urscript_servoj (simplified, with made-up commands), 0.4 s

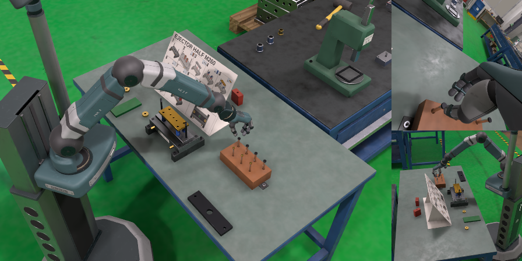R joints -35 39 93 12 0, 580 381 133, 0 0 -100, 82 57 0, 17, tips 15 31 124, 24 63 125, 7 63 125. Torso joints 644. Base. Camera 809 -815 1411, -23 65 -72, 95 32 -1
servoj([-0.6089, 0.6752, 1.6204, 0.2025, -0.0024])
rq_move(210)
set_thumb([0.015, 0.031, 0.124])
set_index([0.024, 0.063, 0.125])
set_middle([0.007, 0.063, 0.125])
set_torso([0.644])
set_base([0.000, 0.000, 0.0000])

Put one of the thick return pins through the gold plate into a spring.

servoj([-0.6095, 0.7222, 1.6289, 0.1467, -0.0020])
rq_move(212)
set_index([0.024, 0.062, 0.126])
set_middle([0.007, 0.062, 0.126])
set_base([0.000, 0.000, -0.0002])
